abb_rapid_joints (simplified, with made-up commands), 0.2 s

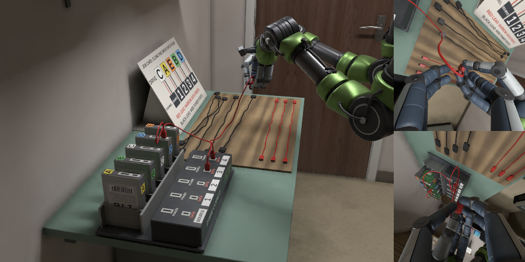R joints 29 -4 109 76 -77 142, 495 -214 242, 22 72 -65, -83 -22 -52, 5, tips 0 -13 145, 12 8 146, -12 11 146. L joints -42 10 107 22 -57 152, 482 -195 259, 25 -32 -91, 35 -85 39, 32, tips 0 25 146, 12 -24 147, -12 -24 147. Torso joints 785. Base. Camera 309 1094 690, 25 -87 -43, -96 -27 -2
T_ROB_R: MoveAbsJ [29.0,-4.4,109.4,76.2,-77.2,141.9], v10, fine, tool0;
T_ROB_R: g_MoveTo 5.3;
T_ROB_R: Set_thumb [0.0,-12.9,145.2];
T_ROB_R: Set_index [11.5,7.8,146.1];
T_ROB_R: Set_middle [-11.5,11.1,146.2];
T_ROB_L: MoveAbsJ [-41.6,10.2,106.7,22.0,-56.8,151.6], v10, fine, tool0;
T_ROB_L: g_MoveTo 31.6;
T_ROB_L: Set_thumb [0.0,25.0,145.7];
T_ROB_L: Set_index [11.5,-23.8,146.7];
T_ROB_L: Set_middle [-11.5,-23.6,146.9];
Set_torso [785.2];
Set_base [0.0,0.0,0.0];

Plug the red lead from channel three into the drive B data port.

T_ROB_R: g_MoveTo 0.0;
T_ROB_R: Set_thumb [0.0,-8.9,144.2];
T_ROB_R: Set_index [11.5,8.7,145.8];
T_ROB_R: Set_middle [-11.5,2.7,143.1];
T_ROB_L: MoveAbsJ [-41.8,10.1,104.5,22.3,-54.3,150.5], v60, fine, tool0;
T_ROB_L: g_MoveTo 32.1;
T_ROB_L: Set_thumb [0.0,25.2,145.7];
T_ROB_L: Set_index [11.5,-24.1,146.8];
T_ROB_L: Set_middle [-11.5,-24.2,147.2];
Set_base [0.0,0.2,0.0];
